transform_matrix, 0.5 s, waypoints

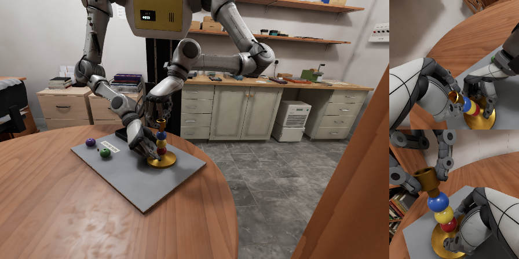R 538 47 43, 8 74 -66, 99 -13 -3, 27, tips 14 20 134, 17 80 136, 7 47 79, -11 44 70. L 537 50 161, 0 1 -100, -76 65 1, 21, tips 15 -30 134, 25 -67 134, 6 -69 134, -11 -44 64. Base. Camera 1071 120 392, -90 8 -43, 5 100 6
right matrix: 0.110 0.991 0.080 0.538 0.655 -0.133 0.744 0.047 0.747 -0.030 -0.664 0.043; gripper: 0.027; thumb: 0.014 0.020 0.134; index: 0.017 0.080 0.136; middle: 0.007 0.047 0.079; ring: -0.011 0.044 0.070
left matrix: -0.653 -0.757 0.003 0.537 -0.757 0.653 0.015 0.050 -0.013 0.007 -1.000 0.161; gripper: 0.021; thumb: 0.015 -0.030 0.134; index: 0.025 -0.067 0.134; middle: 0.006 -0.069 0.134; ring: -0.011 -0.044 0.064
base: 0.000 0.000 0.000

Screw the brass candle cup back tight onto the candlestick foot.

right matrix: 0.114 0.990 0.083 0.539 0.661 -0.138 0.738 0.046 0.742 -0.029 -0.670 0.038; gripper: 0.026; thumb: 0.014 0.023 0.134; index: 0.016 0.078 0.136; ring: -0.011 0.043 0.069
left matrix: -0.987 0.161 0.000 0.540 0.161 0.987 0.010 0.052 0.001 0.010 -1.000 0.161; gripper: 0.007; thumb: 0.016 -0.047 0.130; index: 0.025 -0.064 0.133; middle: 0.006 -0.065 0.132; ring: -0.011 -0.046 0.060
